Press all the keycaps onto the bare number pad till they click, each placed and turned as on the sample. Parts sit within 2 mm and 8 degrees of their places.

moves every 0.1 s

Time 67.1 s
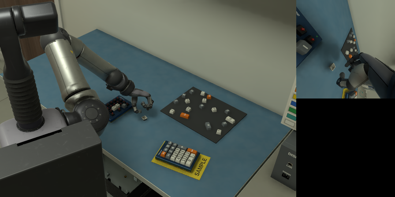C538 R500736523523589460587500550011t514523591i515556591m506536562r491534555e430641497

R507516494497492498500
R503517496
R501512498
R500506499500499500500
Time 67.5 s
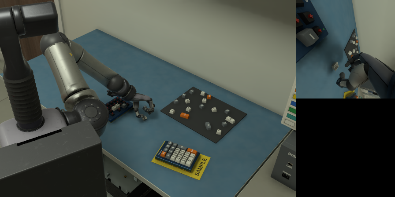C538 R502741522526588459584500554011t514523591i515556591m506536562r491534555e429646499

hold
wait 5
R500499498
hold
hold
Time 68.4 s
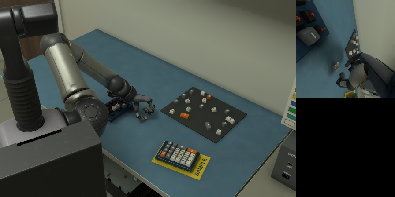C538 R502741522526588459584500555011t514523591i515556591m506536562r491534555e429647499

hold
hold
R496501503500502500500
R493504506500504500500
R493508506500505500500
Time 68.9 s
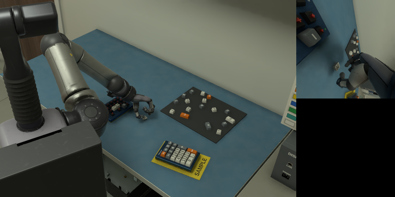C538 R501742523526588459585500553011t514523591i515556591m506536562r491534555e429647499

R496511504
R498511501
R499509499
R499505499
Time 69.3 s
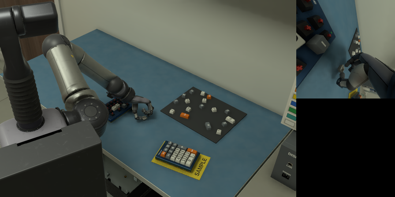C538 R500745524524587458586500551011t514523591i515556591m506536562r491534555e429650500

hold
hold
Rt500504500i500496500
Rt500505500i500495500
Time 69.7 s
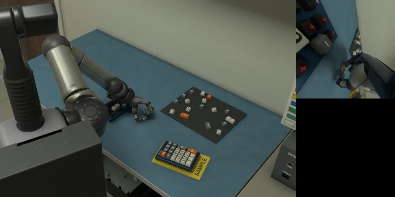C538 R500746524524588458586500551010t514523591i515556591m506536562r491534555e429651501

hold
Rt500501500
Rt500499499m500500499r500500499
Rm500500498r500500498
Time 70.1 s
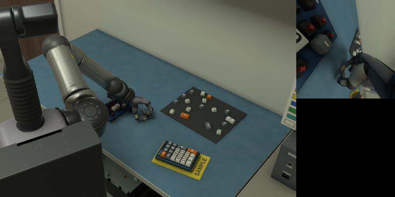C538 R500746524524588458586500551007t514525591i515553592m506536562r491534555e429651501

Rt501501499i501498499
R499496499m500500498r500500498
R499493499501500500500i500498499m500500498
R499489499504500502500t500502499
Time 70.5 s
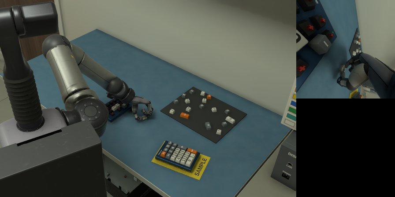C538 R500745524524588458586500551007t515525590i515552591m506536560r491534553e429650500

R500488499508499504500r500500499
R500489499513499507500m500500499
R500493498518499510500
R500496498521499512500
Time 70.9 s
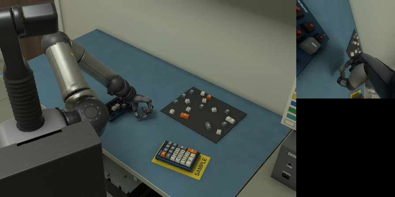C538 R500743524519593469586500551006t515525590i515552591m506536558r491534552e430645499

R500497498522499513500
R500498498523499513500
R500498498523500514500t500501500i500499500e518489502
R500499498523500514500i500499500
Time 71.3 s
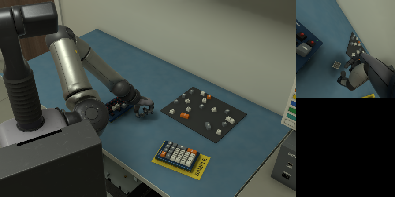C538 R500742524505600492585500552004t515526590i515551591m506536558r491534552e435641499

R500499498523499514500t500504501i500496501m499500504r500500504
R500499498523499514500
R500499498523499513500t500504501i501496501
R500500498523499513500t500504500i501495500
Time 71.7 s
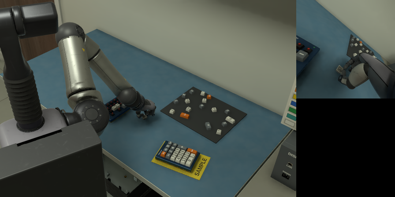C538 R500742525490598516585500553000t515530591i515547592m505536562r491534555e443640501

R500500498521499512500i501495499
R500500499515500509500t500504500
Rt500504500
Rt500504500
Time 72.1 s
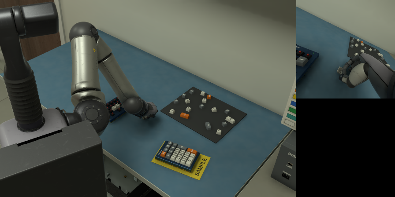C538 R500743525479592533585500553000t515533591i516543592m505536562r491534556e452641504

Rt500501499i500497499r500500499
R499499499t500501498m500500498r500500498
Rr500500497
Rm500500498
Rm500500498r500500498
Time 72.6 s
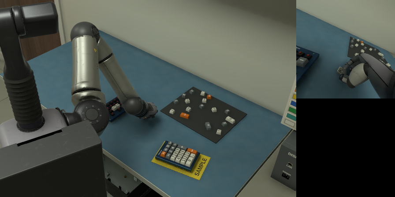C538 R499742525479592534585500553000t514533590i516542592m505536560r491534553e452641504

hold
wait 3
R500499500497500498500i500499499
R500498500493500495500t500497500i499505500m500500501r500500501
R500498501487500492500t500491500i498512500m500500502r500500503
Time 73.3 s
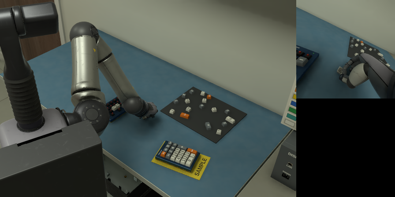C538 R500742525480593532585500553000t514533590i516543592m505536559r491534552e451640503

R500497500482499489500t500489501i498513500m500500504
R500497500478499487500i499510500m500500502
R500497500477499486500t500496500m500500502r500500501
R500497501477499485500
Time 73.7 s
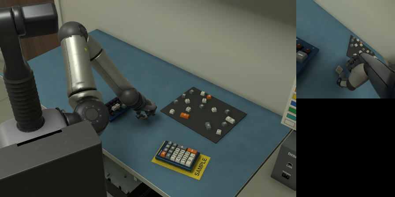C538 R500742525492599512584500554011t514523591i514556592m505536562r491534555e442639500

R500498501477500485500
R500498501477500485500
R500498501476499485500
R500499500476499485500
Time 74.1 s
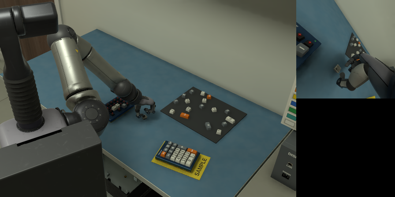C538 R501742525508599487584500554012t514522590i514557592m505536562r491534555e434641499

R500499500477499485500
R500499500480499487500
R500499500484500489500
R500499500488500493500
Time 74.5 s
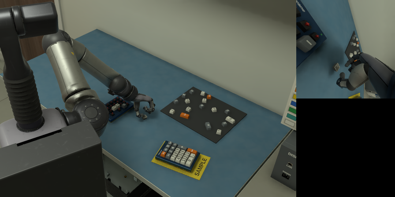C538 R502742524522591466584500555012t514522590i514557592m505536562r491534555e430645499

R500499500493500495500
R499499499
hold
hold
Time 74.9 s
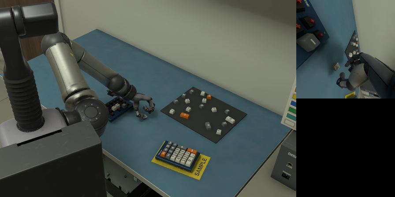C538 R502741524526588460583500555012t514522590i514557592m505536562r491534555e429647499

hold
R500499499
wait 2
R497504503499500500500
R495509505
R495513506
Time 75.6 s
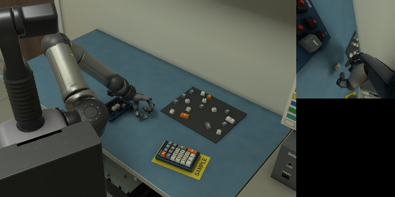C538 R501742525526588460584500555012t514522590i514557592m505536562r491534555e430648500

R496514503
R498512501
R498509500
R499505499
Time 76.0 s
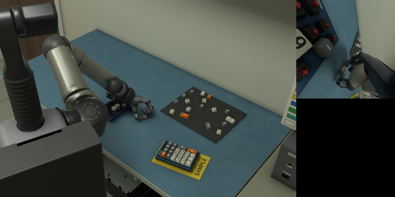C538 R500747526526587459584500555012t514522590i514557592m505536562r491534555e429651501

hold
hold
Rt500504500i500496500
Rt500505500i500495500
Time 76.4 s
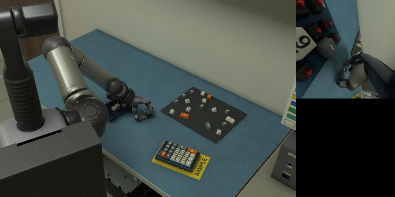C538 R500747526526587459584500555011t514523590i514556592m505536562r491534555e429652501

Ri500495500
Ri501495500
Rt500498499i500498499
Rt500499499m500500498r500500498
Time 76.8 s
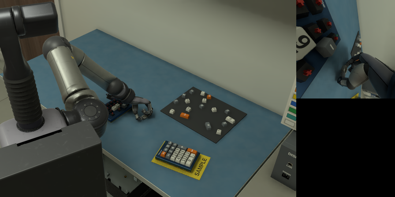C538 R500747526526587459583500555006t514525591i515552592m505536562r491534555e429652501

Rt501501499i501498499
R500497499m500500498r500500498
R500493499501500500500m500500498r500500498
R500489499504500502500i500498499
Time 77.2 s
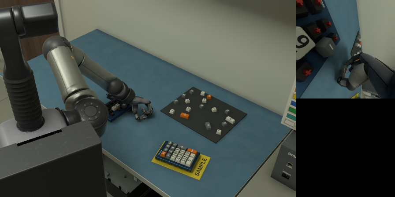C538 R500747526526587459584500555007t515525590i516552592m505536560r491534553e429652501

R499487499508500504500m500501498
R499489499513500508500
R500493498517500511500
R500496498520500513500
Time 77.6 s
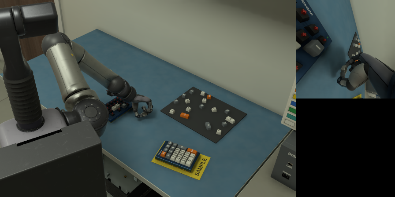C538 R500744526520593469583500555007t515525590i515552592m505537558r491534552e430647499

R501497498522500514500
R500498498522500514500
R500498498523500514500e518491503
R500499498523500514500
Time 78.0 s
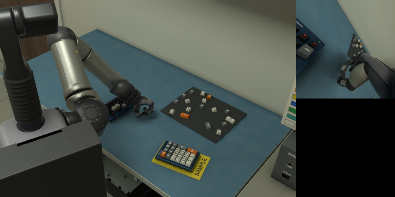C538 R500744526505600492583500555007t515525590i515552591m505537558r491534552e435642500

R500499498523500514500
R500499498522500515500
R500499498522500515500e533499509
R500500498522500515500
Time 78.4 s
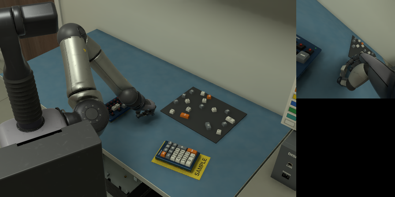C538 R500744527489598515583500555007t515525590i515552591m505537558r491534552e444641502

R500500498523500514500
R500501498523500514500
R500500498523500514500
R500501498523500515500
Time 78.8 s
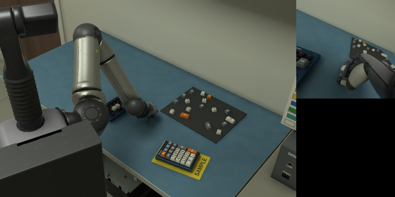C538 R499744527475589538583500555007t515525590i515552591m505537558r491534552e456643505

R500501499522500514500
R500504499519500512500
R500507500516500510500
R500508499
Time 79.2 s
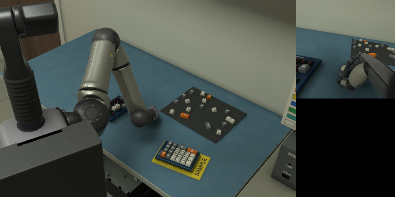C538 R499745528463575555583500555007t515525590i515552591m505537558r491534552e469648507

R500507499
R499504500
R499503499
hold
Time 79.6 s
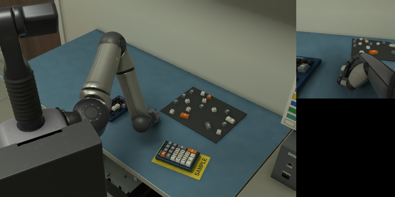C538 R499746528461571559583500555007t515525590i515552591m505537558r491534552e473651508

hold
hold
Ri500499500
Rt499500500i500499500
Rt500498500i500502500
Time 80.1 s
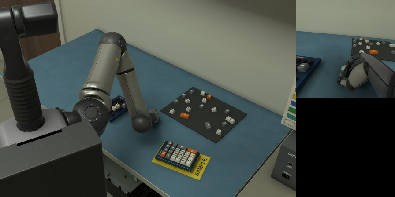C538 R499747528461571559583500555007t515525590i515552592m505537558r491534552e473651508

Rt500497500i500503500
Rt500495501i500504499
Rt499494501i499507500m500500501r500500501
Rt499496500m500500503r500500502
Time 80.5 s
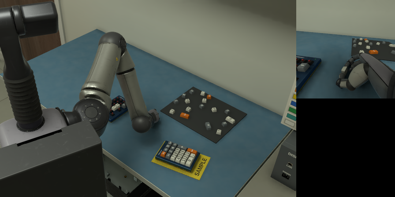C538 R499747528461571559583500555014t514520591i515556591m505537558r491534552e473651508

hold
Rm500500503r501500503
Rr501500503
Rr501500504
Rr500501503
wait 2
R500497500
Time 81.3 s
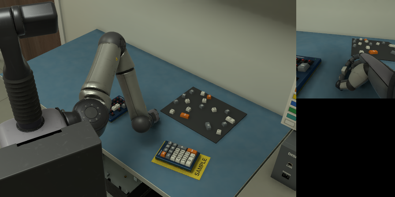C538 R499746528461571559583500555018t513518590i514560592m505537562r492534556e473651508

R500491500
R500485500499500500500t501505500i500495500r500500499
R500480499496500498500
R500481498492500495500i501495500
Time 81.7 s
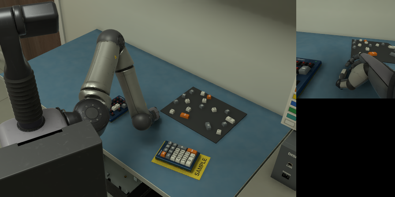C538 R499743528461572558583500555013t514521590i514557592m505537562r492534556e471648507

R501486496487500491500i500497500
R502492495483500489500t500502500e461484495
R502495495481500488500t500501500
R502497495481500487500t500500499i501498499m500500499r500500499
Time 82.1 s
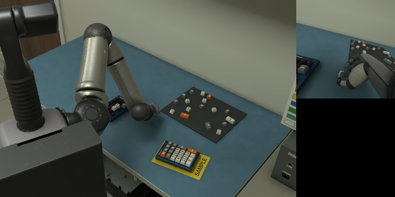C538 R500740526469584545583501555009t514524590i514554592m505537562r492534556e460642505

R502497495481500487500t500501500i500500499m500500501
R503498494480500487500m500500501
R503497494480500487500i499501500m500500501
R503498495480500487500r500500501
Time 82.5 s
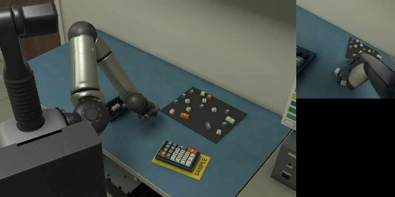C538 R502740524482595527583501555008t514525590i515554591m505537563r492534555e449639503

R502498495480500487500i500500501
R502499495482500488500
R502499496484500489500
R501499497488500492500
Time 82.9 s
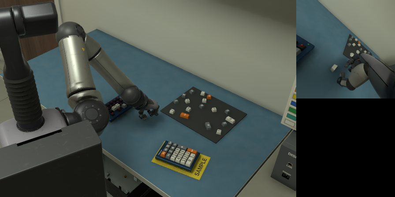C538 R503740522495600508583500555008t514525590i515555592m505537563r492534556e441639500

R501499498492500494500
R500499498
R500500499498500498500
hold
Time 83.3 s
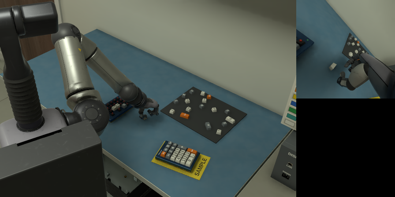C538 R504740521500600501583500555008t514525590i515555592m505537563r492534556e438640500

hold
R499500499
hold
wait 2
R499499500497500498500t500497500i500502500
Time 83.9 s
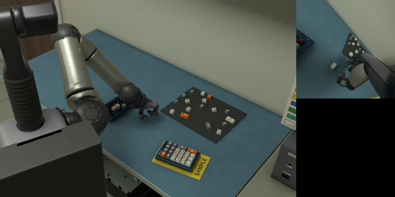C538 R503741521500600500583500555008t514525590i515555592m505537563r492534556e438640500

R498499501494501496500
R497499503489501493500
R496500504485501491500
R496500505483501489500
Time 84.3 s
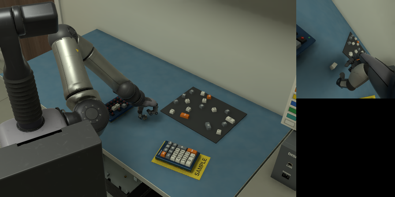C538 R503741522506599491584500554012t514522590i515557592m505537563r492534556e435641499

R495500505481501489500
R495499505481502488500
R495499505482502488500
R496500505484501490500
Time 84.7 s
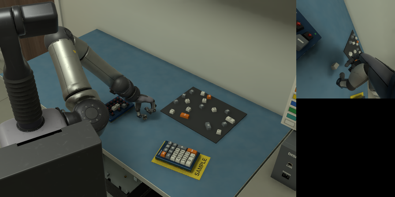C538 R502741523518594471585500553012t514522590i515557592m505537563r492534556e432642498

R497500504486501492500
R498500502490501494500
hold
R498500500497500498500
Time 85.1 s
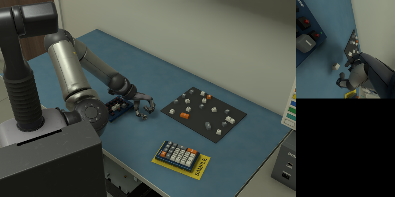C538 R502741524524588460585500552012t514522590i515557592m505537563r492534556e432645499

hold
R499499500
hold
hold
